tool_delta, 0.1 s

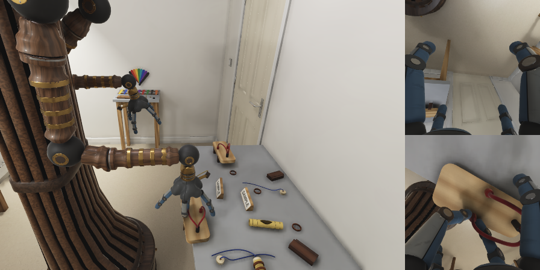R -26 718 687, 0 100 0, -9 0 -100, 14, tips 0 -15 179, 116 0 177, 1 18 179, -127 0 172. L -343 568 1290, 19 94 29, -94 8 34, 195, tips 0 110 179, 110 0 179, 0 -110 179, -110 0 179. Base. Camera 757, 3 45 89, 100 -6 0

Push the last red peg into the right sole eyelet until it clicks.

R500500500500500500506t500495499i502500499m500504499r499500500 Lm500500500 B500500500
